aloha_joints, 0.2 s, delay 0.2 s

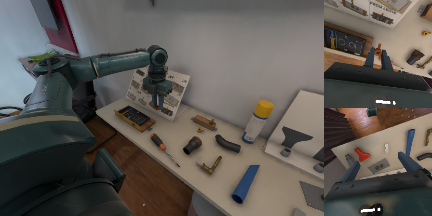R joints 110 43 -89 112 -70 98 -109, 389 -148 207, 0 0 -100, 0 100 0, 110. L joints 102 75 -97 99 93 -94 34, 429 420 114, 0 0 -100, 18 -98 0, 19. Torso joints 253. Base. Head 45 35. Camera 92 62 452, 58 57 -58, 70 -71 0
[1.773, 1.312, -1.686, 1.732, 1.631, -1.640, 0.597, 0.18, 1.927, 0.742, -1.552, 1.962, -1.227, 1.704, -1.895, 1.00, 0.253, 0.000, 0.000, 0.000, 0.780, 0.618]

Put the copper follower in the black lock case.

[1.754, 1.438, -1.656, 1.684, 1.601, -1.667, 0.991, 0.14, 1.928, 0.742, -1.552, 1.961, -1.226, 1.704, -1.896, 1.00, 0.253, 0.000, 0.000, 0.000, 0.779, 0.618]
